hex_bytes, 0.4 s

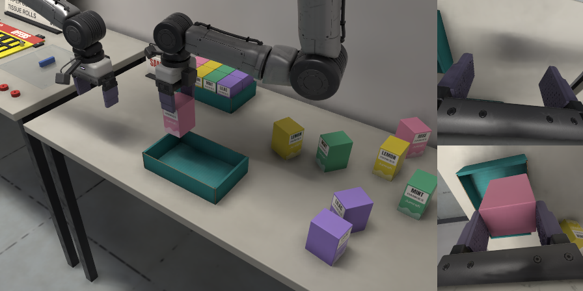R -96 542 879, 0 100 0, 57 0 82, 65. L -307 552 919, 0 100 0, -81 0 58, 94. Base. Camera 715, 1 62 79, 100 -1 0

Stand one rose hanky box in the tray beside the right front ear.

83682CAB4800800800550800800800800800800014800800800
